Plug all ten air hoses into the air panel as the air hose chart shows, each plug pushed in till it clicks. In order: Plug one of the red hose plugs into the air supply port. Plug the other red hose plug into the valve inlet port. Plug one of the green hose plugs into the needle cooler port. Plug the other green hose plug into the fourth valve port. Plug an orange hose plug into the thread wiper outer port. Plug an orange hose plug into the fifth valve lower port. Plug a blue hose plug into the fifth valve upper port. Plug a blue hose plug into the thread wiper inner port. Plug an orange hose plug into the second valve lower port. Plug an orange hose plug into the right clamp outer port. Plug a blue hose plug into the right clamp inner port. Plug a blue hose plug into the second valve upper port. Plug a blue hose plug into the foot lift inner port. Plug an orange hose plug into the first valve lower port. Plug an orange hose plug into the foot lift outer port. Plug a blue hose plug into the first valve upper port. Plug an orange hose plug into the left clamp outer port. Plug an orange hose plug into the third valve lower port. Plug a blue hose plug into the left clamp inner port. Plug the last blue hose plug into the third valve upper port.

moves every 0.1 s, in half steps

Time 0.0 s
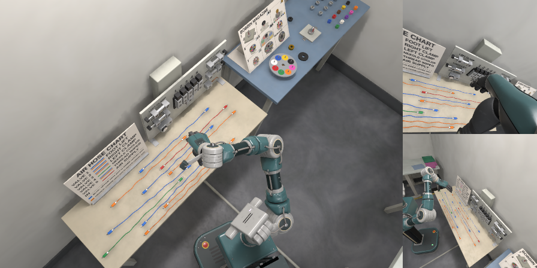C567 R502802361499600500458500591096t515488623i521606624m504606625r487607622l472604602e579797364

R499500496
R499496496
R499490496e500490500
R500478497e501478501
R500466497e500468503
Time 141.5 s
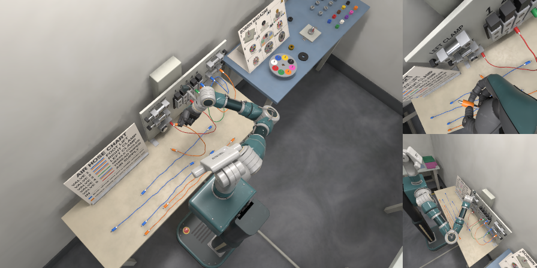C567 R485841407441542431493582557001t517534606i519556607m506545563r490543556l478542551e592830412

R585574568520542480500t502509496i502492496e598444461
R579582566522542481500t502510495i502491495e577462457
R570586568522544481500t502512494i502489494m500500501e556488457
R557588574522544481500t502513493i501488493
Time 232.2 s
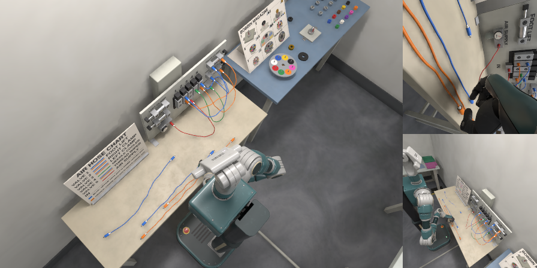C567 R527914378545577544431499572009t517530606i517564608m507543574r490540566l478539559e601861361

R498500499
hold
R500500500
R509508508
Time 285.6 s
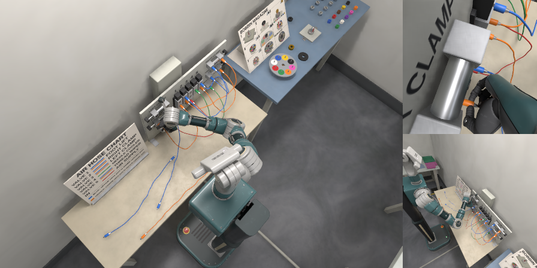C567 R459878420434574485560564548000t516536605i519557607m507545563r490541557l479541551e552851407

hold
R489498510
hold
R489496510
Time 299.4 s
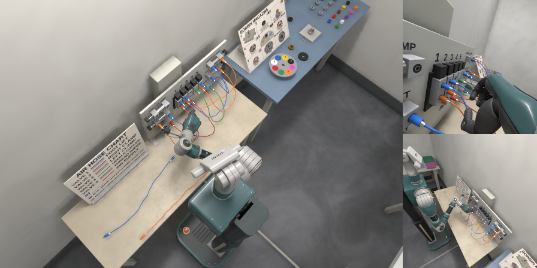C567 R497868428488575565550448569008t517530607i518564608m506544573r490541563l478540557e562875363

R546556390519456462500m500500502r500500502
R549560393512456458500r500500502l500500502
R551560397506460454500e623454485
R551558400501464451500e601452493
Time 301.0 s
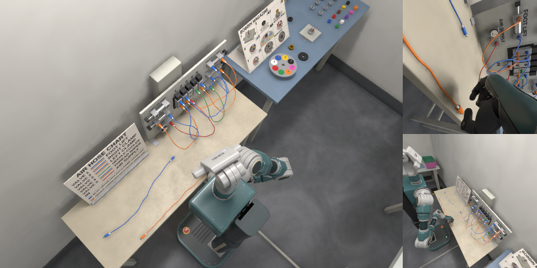C567 R530913377540582541430498571008t517530607i518564608m506543574r490540566l479539560e608856358

hold
hold
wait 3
R497500501
hold
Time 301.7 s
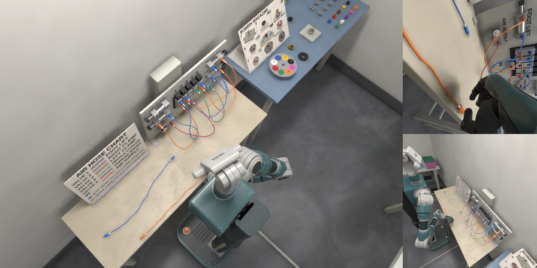C567 R530914377540582540430499571008t517530607i518564608m506543574r490540566l479539560e607857358

R497500501
hold
hold
R506512509505498496500
R515524517507498493500
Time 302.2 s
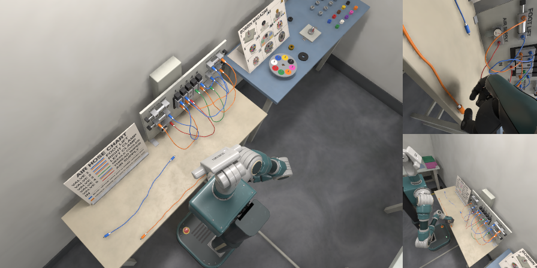C567 R531915379541581542429499571008t517530607i518564608m506543574r490540566l479539560e607857358

R521532523508500491500
R519530522507500493500
R513530513506500494500
R506528506
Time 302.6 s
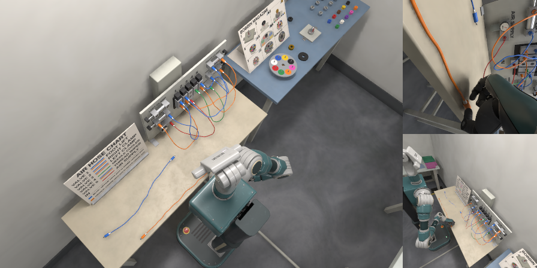C567 R535921383545577545429499571008t517530607i518564608m506543574r490540566l479539560e607856359

R500520500
hold
Rt501500500i500501500
hold
Rt501503500i500498500
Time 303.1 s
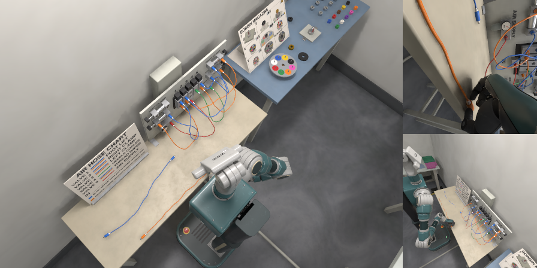C567 R535923383544577546430499571008t517531606i518563607m506543574r490540566l479539560e607857359

R500504500t501505501i500496501
R500502500
Rt501503500i501495500
Rt501502500i501495500
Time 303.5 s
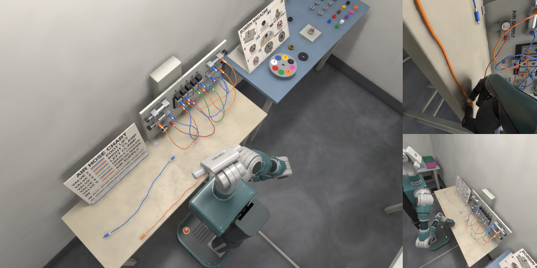C567 R535922383544577546429499571002t517535607i518560608m506543574r490540566l479539560e607857359

Rt501497500i500499500
Rt501502498i501495498m500500499r500500499l500501499
Rt501508495i501491495m500500497r500500497l500500497
Rt502513493i503487493l501500497
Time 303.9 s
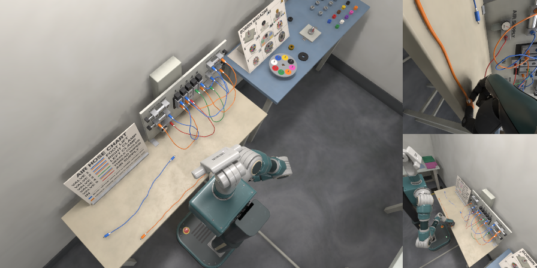C567 R535923383544577545430499571001t517535605i518559607m506544573r490540564l479539558e607857359

R502498497m500500497r500500497l501500497
R500492496t502513493i502487493m500500497r500500497l501501497
R500494493m500500497r500500497
R497492493t502513494i496488493m500500497r500500497l500500498
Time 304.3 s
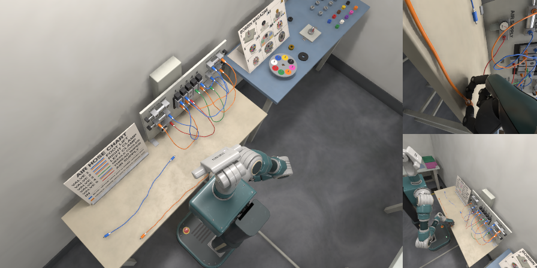C567 R535921383544577545430499571000t517536604i526556607m506544569r490540561l479540555e608856359

Rm500500497r500500497l500500498
Rt504511496i495489494m500500497l500500498
Rt504506498i496492495m500500497r500501497l500501498
Rt504504499i496493496m500500497l500501498
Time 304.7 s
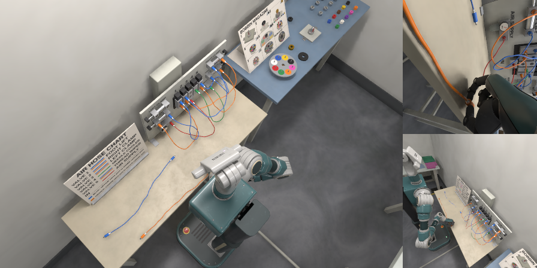C567 R535920383545577545430499571000t517536606i521558608m506544565r491540558l479540552e608856359

hold
R498498499t503506497i500494496m500501498r499501499l500501499
R497490498i501494497e502496511
R494480498498498499500
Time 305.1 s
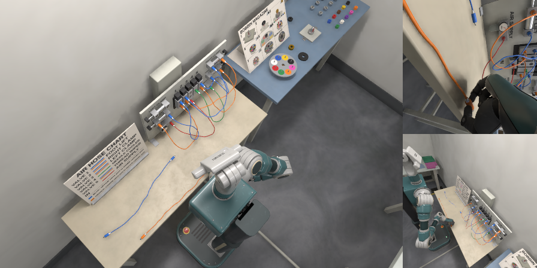C567 R534919382545577545429499571002t520534606i519558608m506545563r490541556l478541551e608856360

R479470503493496496500r500502499
R459462512486492491500
R428458521474484486500
R401456525461476483500
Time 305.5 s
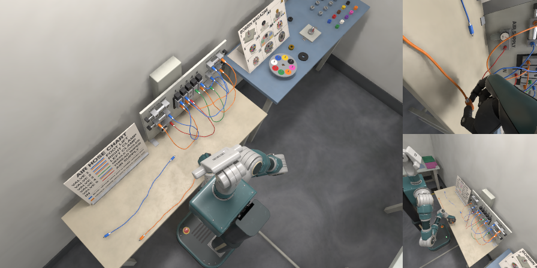C567 R524912385547579539424514564002t520534606i519557608m506545563r490543556l478541551e603859364

R382450515457466485500t500508496i501494497
R376442502457460489500t500509495i501493496e392540555
R376436490460454496500t500511494i502491495e391530556
R380432488464450501500t500512493i502490494
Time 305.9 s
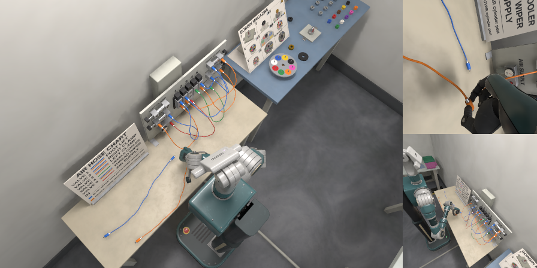C567 R499900385543586528412533533001t519535606i519558608m506545563r490543556l478541551e581867374

R384426486471446508500t500513493i502488494
R389420489478446512500t501515492i502487492
R402412497485444516500
R417402507493442519500i503486492
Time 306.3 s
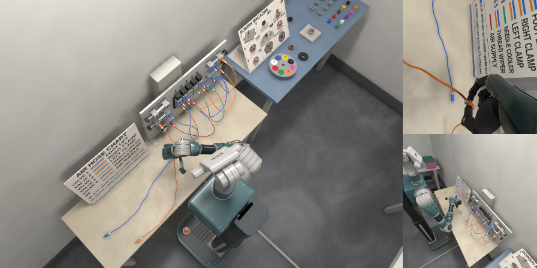C567 R477884384524592530404528492000t519536606i522557608m506545563r490543556l478541551e561868383

R442390520500442519500
R466384535506442520500
R488390556512444519500
R500402575516444520500
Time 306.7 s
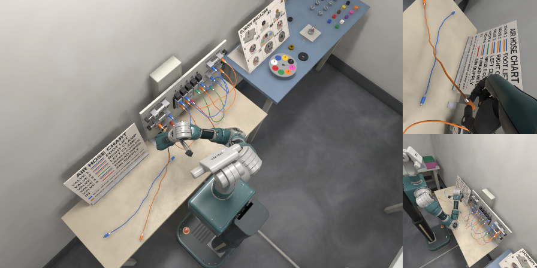C567 R469861394498592540412517455001t519535607i518558608m506545563r490543556l478541551e554859398

R496428592518446516500e532448558
R487454603519452515500e532456544
R477478592516462512500e518468531
R472490574514474509500
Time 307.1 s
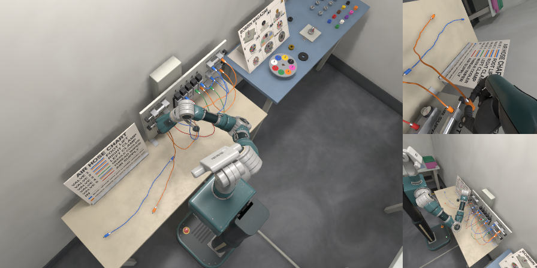C567 R465852414475585546429516432001t519535607i518558608m506545563r490543556l478541551e559850408

R476498546507486504500
R483500523t501513492i503487492
R491500506t500512493i502488493
Rt500507496i502492496m500501499
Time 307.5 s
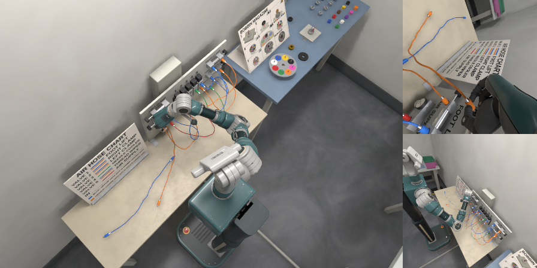C567 R461852419472584546431516429001t519535607i518558608m506545563r490543556l478541551e557848410

Ri501493496
hold
hold
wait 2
R502498494
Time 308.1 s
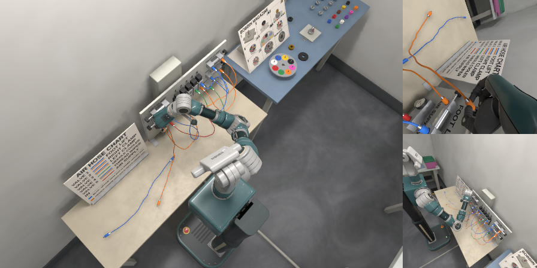C567 R462852419472584547431516430002t519535606i518558608m506546562r490543556l478541551e557848410

hold
hold
hold
hold
R497498501494496494500t499507497m500500501
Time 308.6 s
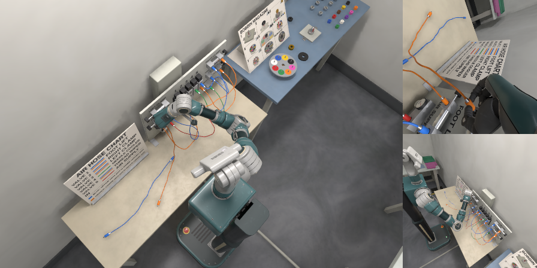C567 R462852419473584546431516429002t519535606i518558608m506546562r490543556l478541551e557848410

R495500504489492488500
R491500506485490483500
R492500505485490483500
R494496501490494489500
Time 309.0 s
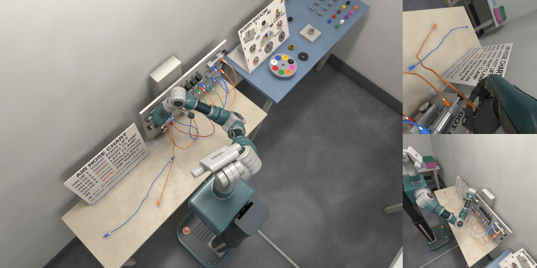C567 R460853420480591536438516423002t518535607i518558608m506546563r490543556l478541551e551845412

R499498497
hold
R502498497500500500500
hold
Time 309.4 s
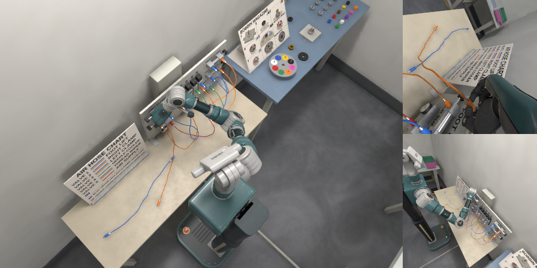C567 R461853420480592535438516423002t518535607i518558608m506546563r490543556l478541551e550844413

hold
R496500500502506501500
R492500505502510501500
R491500506
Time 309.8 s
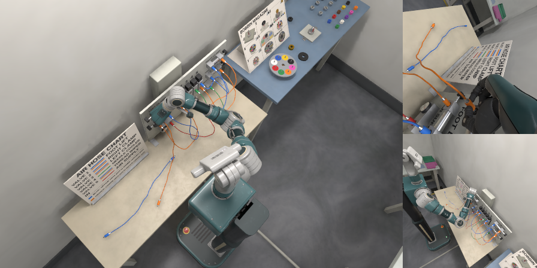C567 R460853421481591536435516426002t518535607i518558608m506546563r490543556l478541551e550844412

R490498508
R492498505
Rt500508496i502491495
Rt500510495i502490494
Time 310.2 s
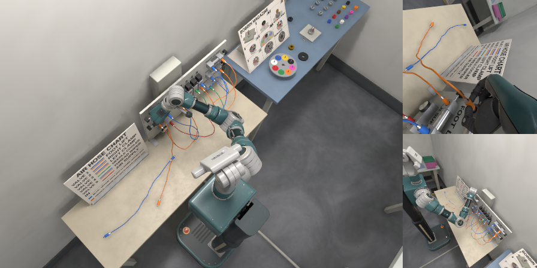C567 R459853422481591536435516426002t518535606i518558608m506546563r490543556l478541551e549844413

Rt500511494i502489493
R497498501t500513493i502488492
Rt501514493i503486492
Rt501515492i503486491
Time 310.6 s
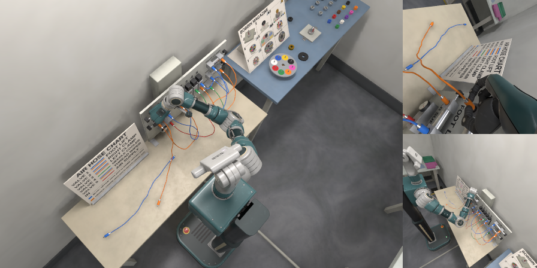C567 R459853422481591536435516426001t518535606i520557608m506546563r490543556l478541551e549844413

Rt500515492
hold
hold
hold
hold
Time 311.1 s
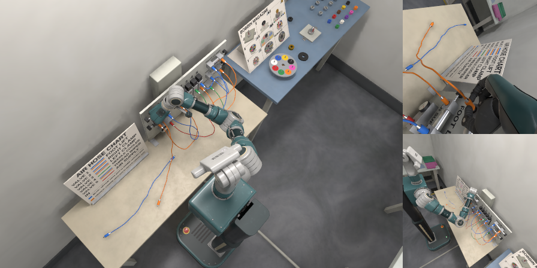C567 R459853422481591536435516426002t518535606i519558608m506546563r490543556l478541551e549844413

R496498502t501517490i504484490
R495498504t501519489i504483489
R491496506i504482488
R489496510500498500500t501519488
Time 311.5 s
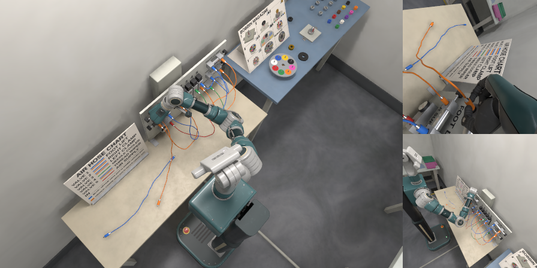C567 R458853422481591536435516426001t519535607i518557608m506546563r490543556l478541551e548844413

R488498511
R490498512
R491498511
hold
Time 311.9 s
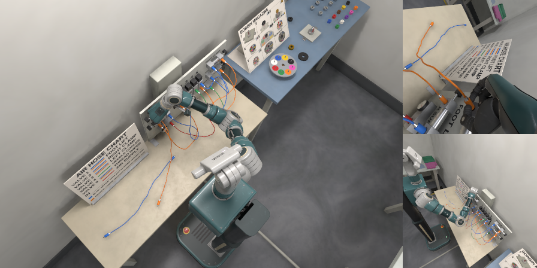C567 R457853423481592536436516425001t521536606i519557607m506546563r490543556l478541551e547843413

hold
hold
Rt499510495i502490495
R498498503t500499500i500499500
R499498502502502501500i500501500
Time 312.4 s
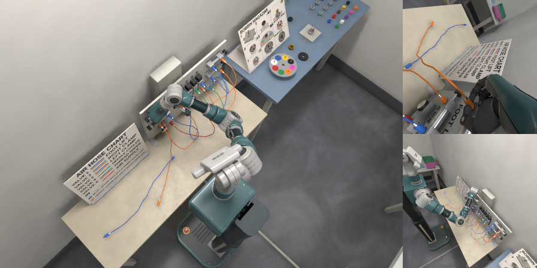C567 R457853423481591536436516425002t521535606i519558608m506546563r490543556l478541551e547843413

R500500500t499498500i499502500
R501500498500502500500t500498501i500502500
R503498495500502500500t500497500i500503500
R505494492t499495500i499506500m500499504r500499504l500500502
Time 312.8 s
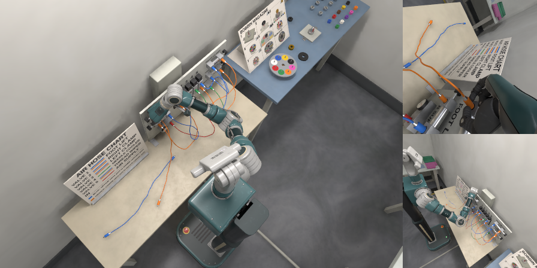C567 R457853423481591536435516426006t521532607i519561608m506546563r490543556l478541551e548843413

R506490490t498497500i499505500m500498507l500499503
R510478485t497498500i499503500m500498507r500498507l501498506
R515470476t498500500m500499507
R528464459497504498500r500500504l500500503
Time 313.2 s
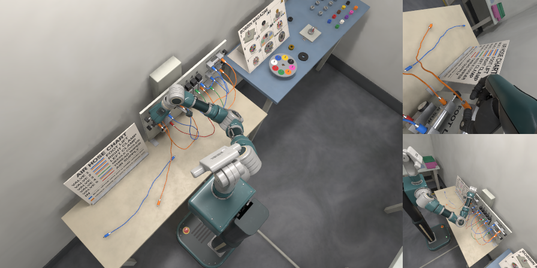C567 R460848420481591536435516426010t518529607i518565608m506543572r490541563l479539557e548843414

R542466441490512494500t499500500m500500503r500500502l500500502e511504498
R549482420483520489500r500500502l500500502e520504498
R545502403476528485500m500500501e524504499
R526528391470536481500r500500502
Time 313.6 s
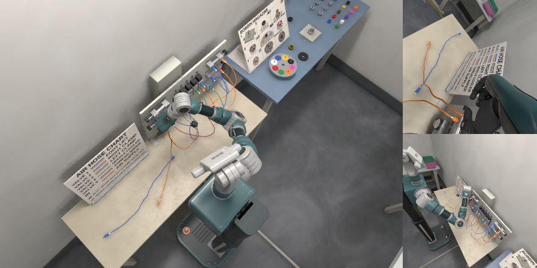C567 R470846403494596526425512435010t517529607i518565608m506543574r490541565l479540559e552843414

R503546386466542479500r500499501
R479562387466544479500
R468568390470546481500l500499501
R463576394470546484500
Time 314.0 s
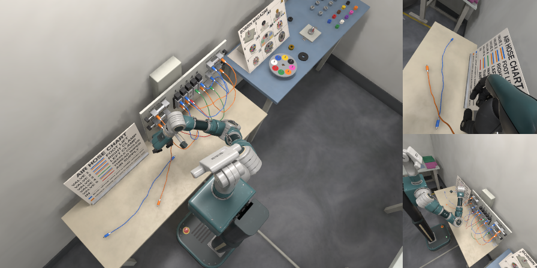C567 R466859380513599502410512459010t517529607i518565608m506543574r490540566l478539559e547852405

R466580396471548486500e485564422
R472584399472548492500
R478590401473548495500
R486596406475548498500
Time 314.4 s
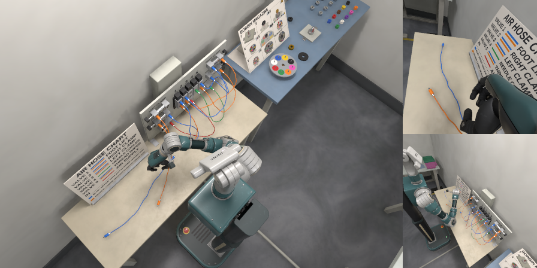C567 R461876359516596477402513489010t517529607i518565608m506543574r490540566l478539560e546865388

R494604413476546504500
R501610420477544509500
R505614425477542514500
R505616437477538518500
